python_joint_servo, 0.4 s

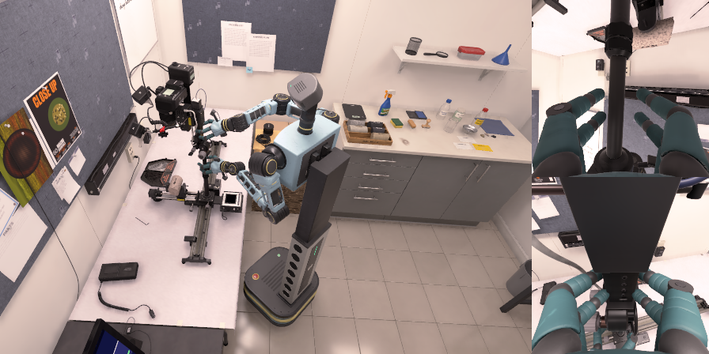R joints 89 -4 -86 93 -151 72 -15, 509 215 550, 78 44 -45, 50 -87 0, 32, tips 19 -24 129, 19 25 130, -19 25 130, -19 -24 130. L joints -22 -7 -10 126 -37 -38 -61, 501 216 344, 92 21 -34, -23 97 -4, 41, tips 19 29 131, 19 -28 131, -19 -28 131, -19 28 131. Torso joints 891. Base. Camera -536 975 1461, 46 -57 -68, -73 -68 8
right.servo_j([1.555, -0.073, -1.494, 1.622, -2.639, 1.256, -0.262])
right.gripper.move(0.032)
right.move_thumb(0.019, -0.024, 0.129)
right.move_index(0.019, 0.025, 0.130)
right.move_middle(-0.019, 0.025, 0.130)
right.move_ring(-0.019, -0.024, 0.130)
left.servo_j([-0.386, -0.129, -0.180, 2.203, -0.646, -0.668, -1.065])
left.gripper.move(0.041)
left.move_thumb(0.019, 0.029, 0.131)
left.move_index(0.019, -0.028, 0.131)
left.move_middle(-0.019, -0.028, 0.131)
left.move_ring(-0.019, 0.028, 0.131)
torso.move(0.891)
base.move(0.000, 0.000, 0.000)

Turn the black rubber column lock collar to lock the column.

right.servo_j([1.568, -0.071, -1.479, 1.628, -2.644, 1.259, -0.265])
right.gripper.move(0.017)
right.move_thumb(0.019, 0.010, 0.111)
right.move_index(0.019, -0.026, 0.094)
right.move_middle(-0.018, -0.026, 0.094)
right.move_ring(-0.019, 0.026, 0.094)
left.servo_j([-0.195, -0.177, -0.264, 2.085, -0.783, -1.118, -0.916])
left.gripper.move(0.048)
left.move_thumb(0.019, 0.032, 0.131)
left.move_index(0.019, -0.032, 0.131)
left.move_middle(-0.019, -0.032, 0.131)
left.move_ring(-0.019, 0.031, 0.131)
torso.move(0.892)
base.move(0.000, 0.000, 0.001)
